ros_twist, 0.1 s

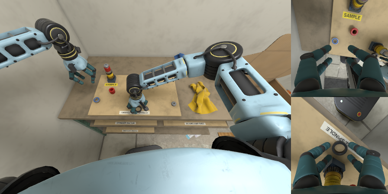R 385 -3 48, 0 -1 -100, -50 87 0, 42, tips 19 -29 131, 19 29 131, -19 29 131, -19 -28 131. L 509 238 206, 0 0 -100, 0 -100 0, 39, tips 18 28 131, 19 -27 131, -19 -27 131, -19 27 131. Base. Camera 122 -9 586, 52 -8 -85, -15 -99 0

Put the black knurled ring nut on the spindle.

right_twist: {linear: {x: 0.001, y: 0.004, z: -0.026}, angular: {x: 0.00, y: 0.00, z: 0.00}}
right_gripper: {position: 0.042}
right_thumb: {thumb_x: 0.000, thumb_y: 0.000, thumb_z: 0.000}
right_index: {index_x: 0.000, index_y: 0.000, index_z: 0.000}
right_middle: {middle_x: 0.000, middle_y: 0.000, middle_z: 0.000}
right_ring: {ring_x: 0.000, ring_y: 0.000, ring_z: 0.000}
left_twist: {linear: {x: 0.000, y: 0.000, z: 0.000}, angular: {x: 0.00, y: 0.00, z: 0.00}}
left_gripper: {position: 0.038}
left_thumb: {thumb_x: 0.000, thumb_y: 0.000, thumb_z: 0.000}
left_index: {index_x: 0.000, index_y: 0.000, index_z: 0.000}
left_middle: {middle_x: 0.000, middle_y: 0.000, middle_z: 0.000}
left_ring: {ring_x: 0.000, ring_y: 0.000, ring_z: 0.000}
cmd_vel: {linear: {x: 0.000, y: 0.000}, angular: {z: 0.00}}
